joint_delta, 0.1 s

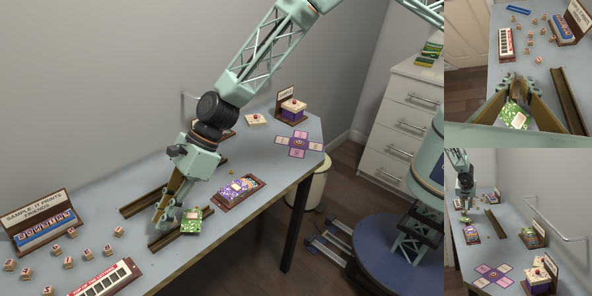R joints 33 60 83 76 17 -87, 983 -510 71, 59 -5 -81, -25 -96 -12, 19. Torso joints 158. Camera 1249 4 726, -56 -58 -59, -72 69 1

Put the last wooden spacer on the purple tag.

R487479542496436591495
